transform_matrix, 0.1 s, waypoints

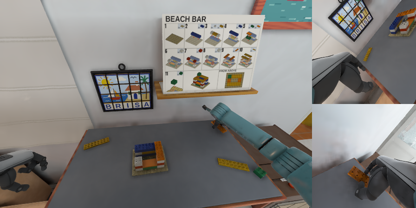R 547 -537 37, 18 -3 -98, 10 -99 5, 16, tips 17 25 106, 17 68 107, 6 44 65. L 439 301 153, 0 -1 -100, -91 42 -1, 26, tips 15 -18 124, 15 -75 125, 7 -44 74. Base. Head -16 34. Camera 166 -25 548, 80 -23 -56, -28 -96 0
right matrix: 0.979 0.096 0.178 0.547 0.104 -0.994 -0.034 -0.537 0.173 0.052 -0.984 0.037; gripper: 0.016; thumb: 0.017 0.025 0.106; index: 0.017 0.068 0.107; middle: 0.006 0.044 0.065
left matrix: -0.418 -0.909 0.003 0.439 -0.909 0.418 -0.005 0.301 0.003 -0.005 -1.000 0.153; gripper: 0.026; thumb: 0.015 -0.018 0.124; index: 0.015 -0.075 0.125; middle: 0.007 -0.044 0.074
base: 0.000 0.000 0.000
head: -0.280 0.592

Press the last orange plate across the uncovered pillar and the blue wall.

right matrix: 0.810 0.562 0.168 0.531 0.573 -0.819 -0.028 -0.450 0.122 0.119 -0.985 0.057; gripper: 0.011; thumb: 0.017 0.027 0.105; index: 0.018 0.063 0.106; middle: 0.006 0.045 0.065
left matrix: -0.404 -0.915 0.001 0.439 -0.915 0.404 -0.005 0.301 0.004 -0.003 -1.000 0.153; gripper: 0.027
head: -0.278 0.592
